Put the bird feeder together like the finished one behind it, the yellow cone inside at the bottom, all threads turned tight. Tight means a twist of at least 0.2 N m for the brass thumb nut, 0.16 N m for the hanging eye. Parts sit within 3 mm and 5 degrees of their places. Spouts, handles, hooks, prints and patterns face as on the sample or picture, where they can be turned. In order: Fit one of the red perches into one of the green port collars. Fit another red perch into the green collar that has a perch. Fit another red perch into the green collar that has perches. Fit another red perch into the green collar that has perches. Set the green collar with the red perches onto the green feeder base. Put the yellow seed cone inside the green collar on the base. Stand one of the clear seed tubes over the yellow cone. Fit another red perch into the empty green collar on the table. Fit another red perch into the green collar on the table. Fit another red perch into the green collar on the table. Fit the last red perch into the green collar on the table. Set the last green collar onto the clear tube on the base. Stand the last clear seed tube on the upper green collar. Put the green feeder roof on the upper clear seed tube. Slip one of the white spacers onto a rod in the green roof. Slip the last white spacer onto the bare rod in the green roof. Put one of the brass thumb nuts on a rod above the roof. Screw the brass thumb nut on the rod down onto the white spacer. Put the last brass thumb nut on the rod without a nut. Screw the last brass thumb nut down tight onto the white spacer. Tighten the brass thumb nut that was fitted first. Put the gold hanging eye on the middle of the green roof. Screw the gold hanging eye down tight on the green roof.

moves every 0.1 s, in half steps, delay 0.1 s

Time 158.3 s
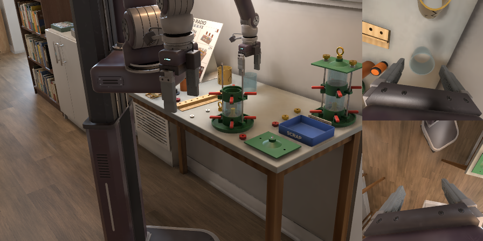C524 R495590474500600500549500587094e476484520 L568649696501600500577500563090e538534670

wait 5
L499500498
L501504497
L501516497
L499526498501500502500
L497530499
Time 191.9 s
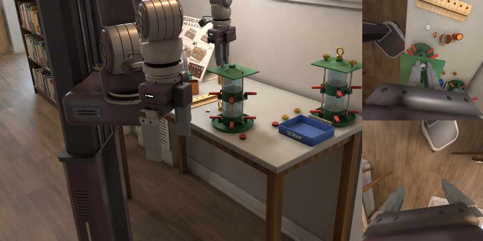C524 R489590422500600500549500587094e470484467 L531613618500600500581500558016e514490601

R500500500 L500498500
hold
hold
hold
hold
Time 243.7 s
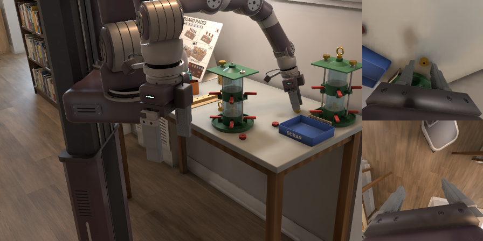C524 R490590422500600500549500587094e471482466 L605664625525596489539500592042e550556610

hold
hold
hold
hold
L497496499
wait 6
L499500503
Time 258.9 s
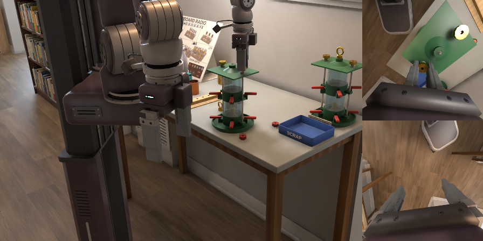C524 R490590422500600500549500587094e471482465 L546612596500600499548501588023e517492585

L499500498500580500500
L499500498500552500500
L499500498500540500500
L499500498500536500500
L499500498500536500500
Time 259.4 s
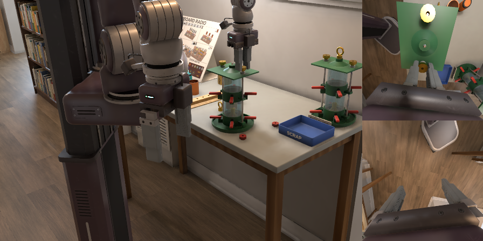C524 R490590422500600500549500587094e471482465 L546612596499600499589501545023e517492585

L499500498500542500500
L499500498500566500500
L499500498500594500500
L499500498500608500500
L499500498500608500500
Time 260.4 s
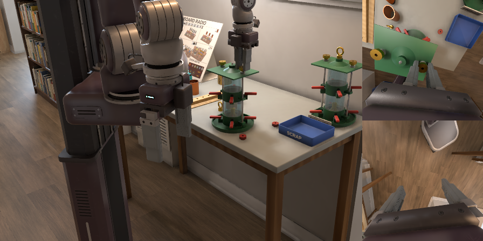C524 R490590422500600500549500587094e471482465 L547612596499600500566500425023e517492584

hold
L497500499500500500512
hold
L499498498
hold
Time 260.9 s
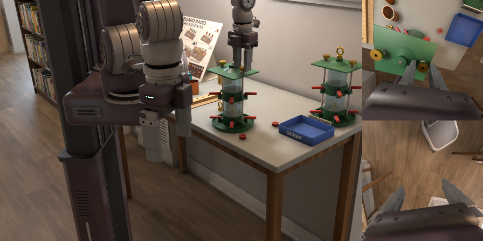C524 R490590422500600500549500587094e471482465 L546612596499600500565500424035e517492584

L500498500500480500500
L501500502500448500500
L498500501500418500500
L498498501499398498500
L500498500499390498500
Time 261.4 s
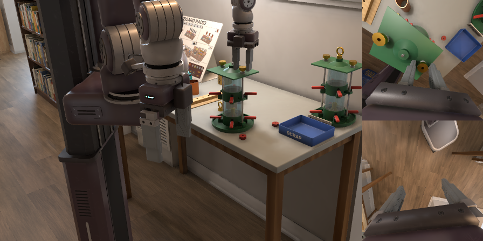C524 R490590422500600500549500587094e471482465 L546612595499600500592500460035e517492584

L500498500500388500500
L498500501500388500500
L498500501500388500500
L497498499500388500500
L500498500500386500500
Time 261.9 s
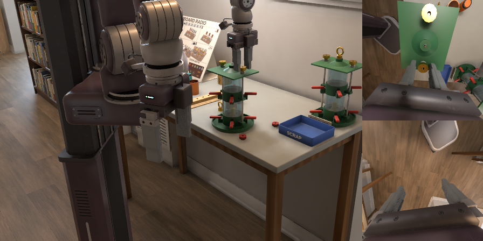C524 R490590422500600500549500587094e471482465 L546612596500600500581500558035e517492584

L500500500500386500500
L500500500500388500500
L500498500500388500500
L498498501500388500500
L498498501500388500500
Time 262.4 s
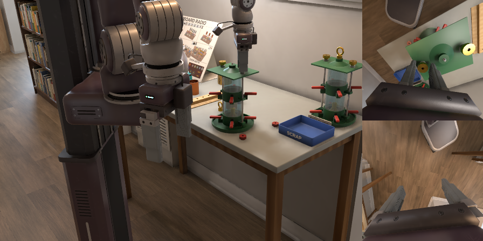C524 R490590422500600500549500587094e471482465 L546612596500600500491500600035e517492584

L497500499500386500500
L500500500499386498500
L500500500499388498500
L500498500500388500500
L498498501498388501500e503496501
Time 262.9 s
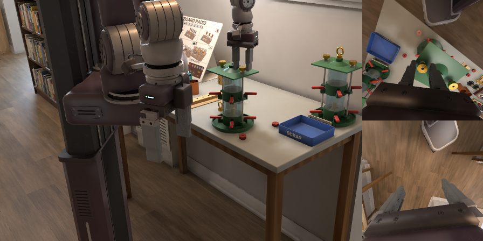C524 R490590422500600500549500587094e471482465 L546612595500600500409500542035e517492584

Re498500501 L498498501499388498500
L500500500500386500500
L499500498500386500500
L500498500500388500500
L498498501500388500500
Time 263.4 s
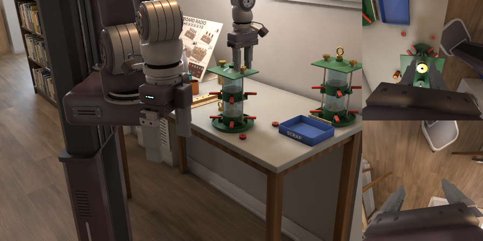C524 R490590422500600500549500587094e471482466 L546612595500600500418500443035e517492584

L498500501500388500500e503498503
L500500500499394498500
L500500500500404500500
L498498501500432500500
L498498501502468499500
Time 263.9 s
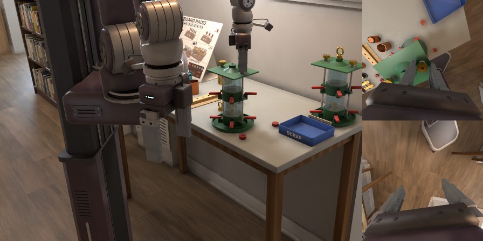C524 R490590422500600500549500587094e471482465 L546612596500600499499499400035e518492585

hold
L499500498500500500500
L500500500500500500478
hold
hold
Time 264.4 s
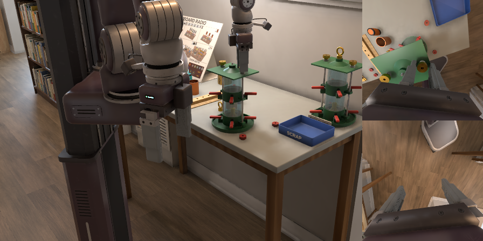C524 R490590422500600500549500587094e471482465 L546612595500600500507500400033e517492584

hold
L499498498500520500500
L499498498500552500500
L499500498500582500500
L499500498500602500500
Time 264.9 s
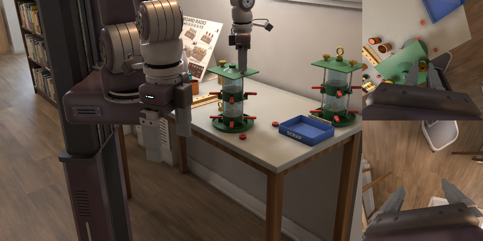C524 R490590422500600500549500587094e471482465 L546612596500600500490500401023e517492584

L499500498500610500500
L499500498500612500500
L499500498500614500500
L497500499500612500500
L497500499500612500500
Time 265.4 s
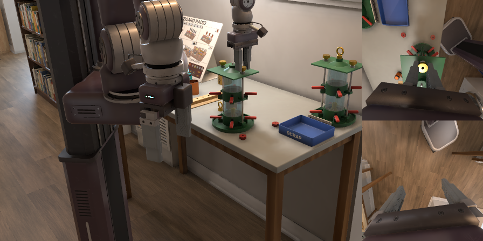C524 R490590422500600500549500587094e471482465 L546612596500600500407500464023e517492585

L497500499501612502500
L497500499501614502500
L497500499500614500500
L497500499500612500500
L497500499500612500500
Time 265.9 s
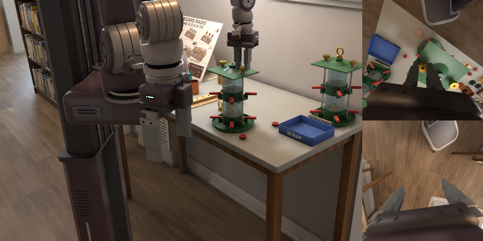C524 R490590422500600500549500587094e471482465 L547612596500600500422500562023e517492585

L497500499500614500500
L497500499500614500500
L496500499500612500500
L496500501500612500500
L496500501502614499500
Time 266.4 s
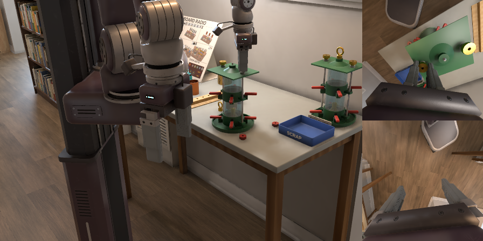C524 R490590422500600500549500587094e471482465 L547612595500600500514500599023e517492584

L498500501502614499500
L498500501502612499500
L499500503502612499500
L499500503502612499500
L499500503502614499500
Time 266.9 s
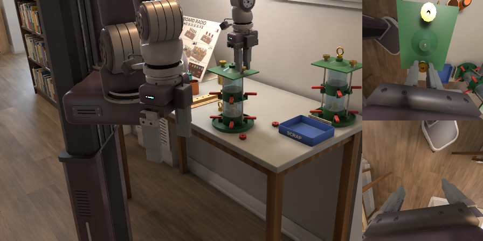C524 R490590422500600500549500587094e471482465 L546612595500600500593500538023e517492584

L499500503502614499500
L499500503502612499500
L499500503502606499500
L499500503500596500500
L499500503500568500500
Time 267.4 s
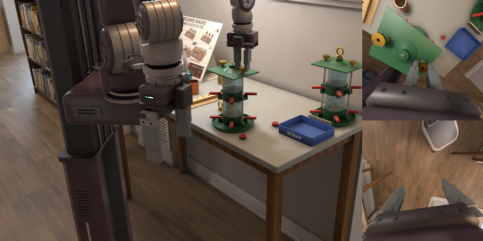C524 R490590422500600500549500587094e471482465 L546612595500600500586500449023e517492584

L501500502500532500500
hold
hold
L501500502500500500512
hold
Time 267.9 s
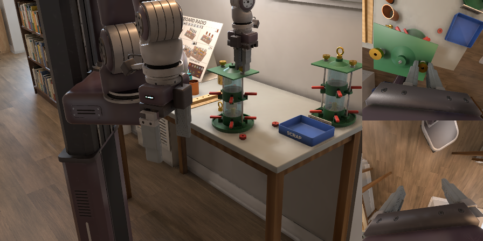C524 R489590422500600500549500587094e471482465 L546612595500600500566500425024e518492585

hold
L498498501
L498498501500494500500
L498498501500466500500
L500498500500432500500
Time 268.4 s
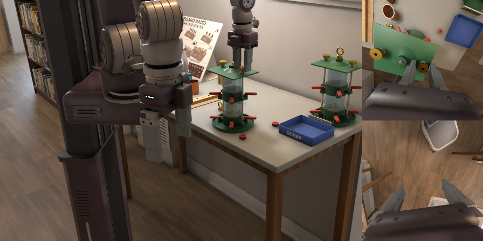C524 R490590422500600500549500587094e471482465 L546612596500600500569500428035e518492585

L500498500500406500500
L500500500500394500500
L500500500500390500500
L500498500500388500500
L498498501500386500500
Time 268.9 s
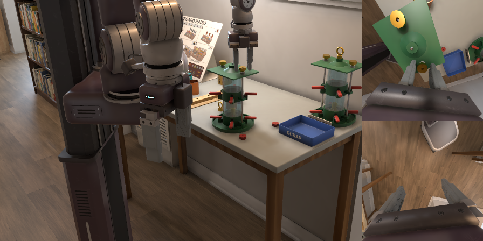C524 R490590422500600500549500587094e471482465 L547612596500600500599500510035e518492585

L498498501500386500500
L500500500500388500500
L500500500500388500500
L500498500500388500500
L498498501500386500500
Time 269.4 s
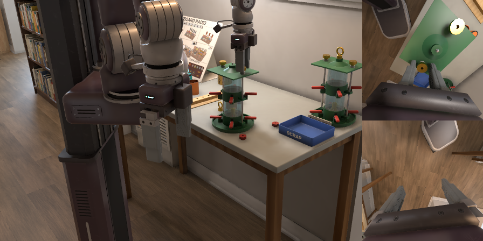C524 R490590422500600500549500587094e471482465 L547612596500600500541500591035e518492585

L498498501500386500500
L499500498498388501500
L499498498498388501500
L500498500500388500500
L500498500500388500500
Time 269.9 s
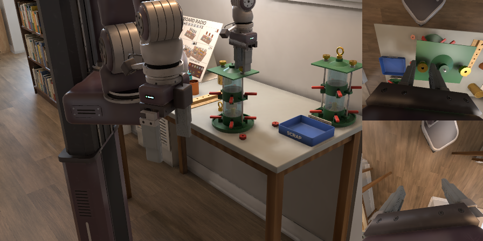C524 R490590422500600500549500587094e471482465 L546612595499600500442500581035e518492585

L500500500500388500500
L498500501500386500500
L498498501499386498500
L500498500499388498500
L500498500500388500500
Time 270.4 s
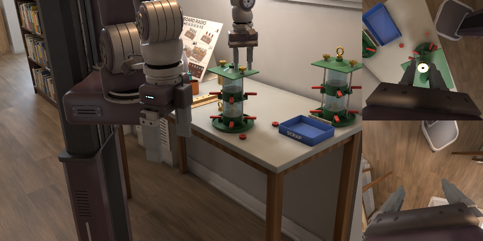C524 R490590422500600500549500587094e471482465 L547612596500600499400500491035e517492585

L498500501500388500500
L498500501500388500500
L500498500500386500500
L500498500500390500500
L498498501500400500500
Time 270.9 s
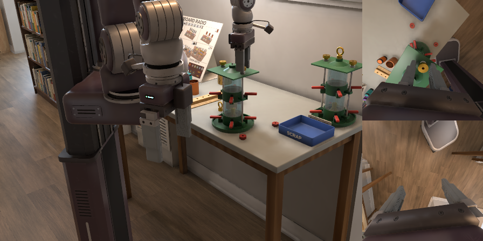C524 R490590422500600500549500587094e471482465 L547612596500600500458500409035e517492585

L498500501500414500500
L500500500500448500500
hold
hold
L498498501500500500478
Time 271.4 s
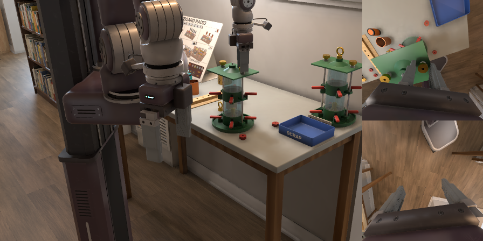C524 R490590422500600500549500587094e471482465 L547612596500600500507500400035e517492585

hold
hold
L498500501
L498500501500506500500
L498500501500536500500
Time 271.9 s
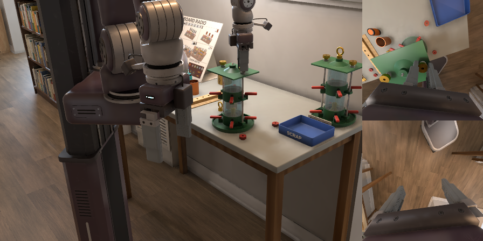C524 R490590422500600500549500587094e471482465 L547612595500600500507500400023e517492585

L498500501500568500500
L498500501500594500500
L498500501500606500500
L498500501500612500500
L498500501500612500500
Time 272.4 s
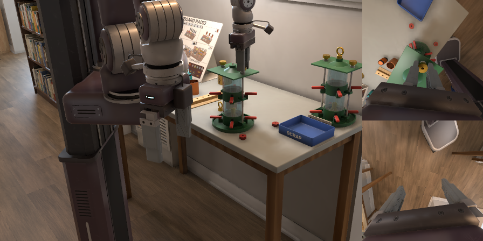C524 R490590422500600500549500587094e471482465 L547612595500600500437500422023e517492584

L498500501500612500500
L498500501500614500500
L499500503500614500500
L499500503500612500500
L499500503500612500500
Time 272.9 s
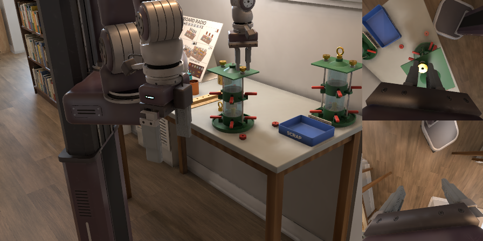C524 R490590422500600500549500587094e471482465 L547612595500600499401500515023e517492585

L499500503500612500500
L499500503500614500500
L501500502500614500500
L501500502500614500500
L501500502502612499500
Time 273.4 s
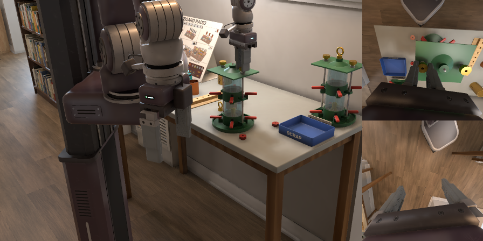C524 R490590422500600500549500587094e471482465 L546612595500600499463500593023e517492585

L500500500502612499500
L500500500500612500500
L500500500500614500500
L500500500500614500500
L500500500500612500500
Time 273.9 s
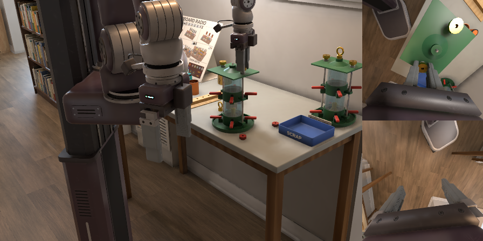C524 R490590422500600500549500587094e471482465 L546612596500600500562500579023e518492584

L500500500500612500500
L500500500500612500500
L500500500500614500500
L500500500500614500500
L500500500500610500500
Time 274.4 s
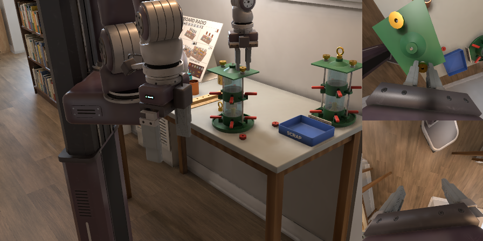C524 R490590422500600500549500587094e471482465 L547612596500600500599500486023e518492584

L498500501500600500500
L498500501500586500500
L498500501500552500500
hold
hold
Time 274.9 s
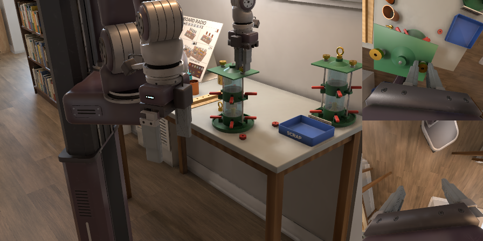C524 R490590422500600500549500587094e471482465 L547612596500600500566500425023e518492585

hold
L498500501500500500512
hold
hold
L500498500
L500498500500482500500
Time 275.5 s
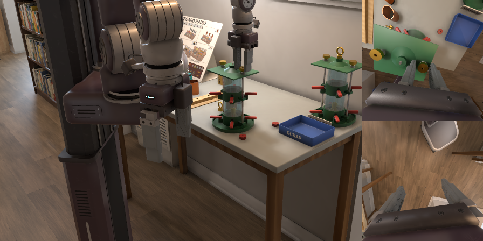C524 R490590422500600500549500587094e471482465 L546612596500600500566500425035e518492585

L500498500500448500500
L500498500500418500500
L500498500500400500500
L498500501500390500500
L498500501502386499500
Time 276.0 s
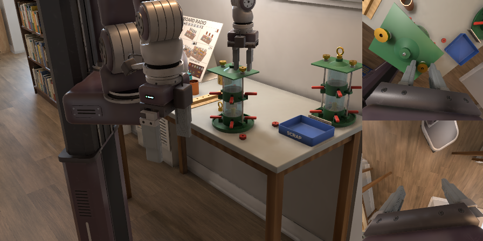C524 R490590422500600500549500587094e471482465 L547612596500600500595500469035e518492584

L499500498502388499500
L499498498500388500500
L500498500499386498500
L500498500499386498500
L498500501500388500500
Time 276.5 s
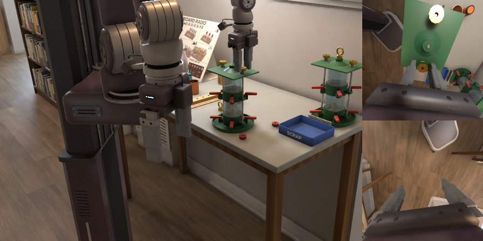C524 R490590422500600500549500587094e471482465 L547612595500600500574500567035e517492584

L498500501500388500500
L500498500500388500500
L500498500498388501500
L500498500500388500500
L498500501500386500500
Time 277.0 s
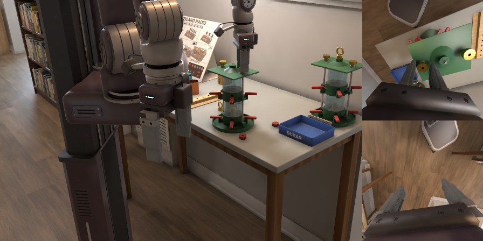C524 R490590422500600500549500587094e471482465 L547612595499600500480500598035e517492584

L497500499499386498500e503496501
Re497504503 L500500500499388498500
L500498500500388500500e503498501
Re497504503 L498498501500388500500
L500498500500388500500e503496501
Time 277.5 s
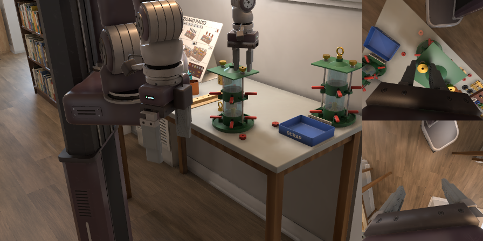C524 R490590422500600500549500587094e471482465 L547612595500600500405500532035e518492584

Re497504503 L497500499500388500500
L500498500499388498500e503496501
Re498502501 L500500500499388498500
L500500500500386500500
L498500501500386500500
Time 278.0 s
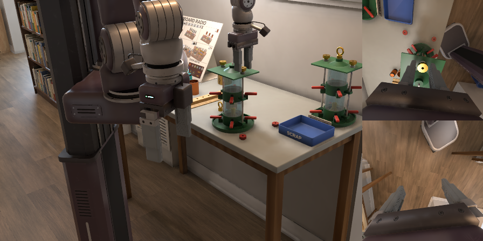C524 R490590422500600500549500587094e471482465 L547612595500600500424500435035e518492585

L498498501500394500500
L498498501500406500500
L500498500500432500500
L500500500500466500500
hold
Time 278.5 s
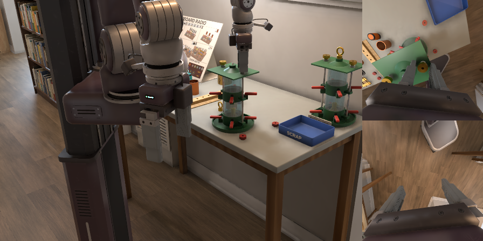C524 R490590422500600500549500587094e471482466 L547612596500600500503500400035e518492585

hold
L498498501500502500478
hold
hold
L500500500
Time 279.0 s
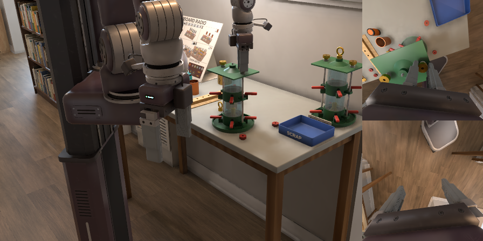C524 R490590422500600500549500587094e471482466 L547612596500600500507500400024e518492585

L499500498500518500500
L499500498500552500500
L499500498500582500500
L499500498500600500500
L499500498500610500500
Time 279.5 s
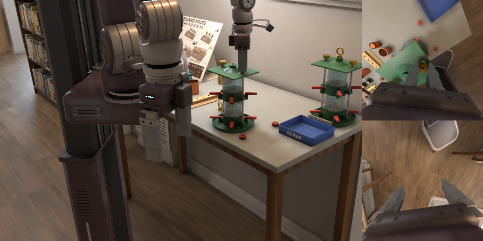C524 R490590422500600500549500587094e471482466 L547612596500600500473500404023e518492585

L499500498500612500500
L499500498500614500500
L499500498500614500500
L497500499500612500500
L497500499500612500500
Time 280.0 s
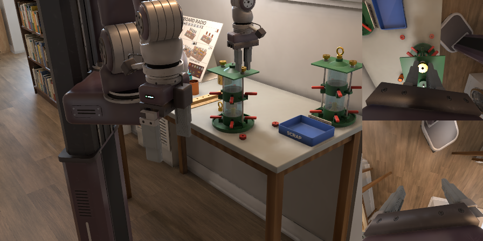C524 R490590422500600500549500587094e471482466 L547612596500600500403500474023e518492585

L499500498500614500500
L499500498500614500500
L497500499500612500500
L497500499500612500500
L497500499500612500500
